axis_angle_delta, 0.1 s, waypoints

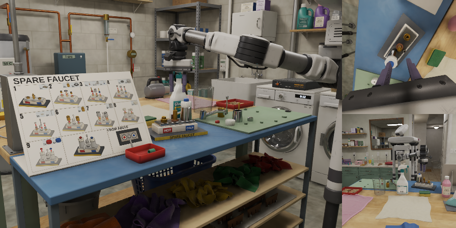R 686 373 1048, 0 0 -100, 76 65 -1, 40. Base. Camera -339 1082 1208, 82 -54 -21, -55 -84 1

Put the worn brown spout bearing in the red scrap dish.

position: -0.6 1.9 -4.8; rotation: 0.29 0.00 -0.96 0.9
base: 0.0 0.0 0.0
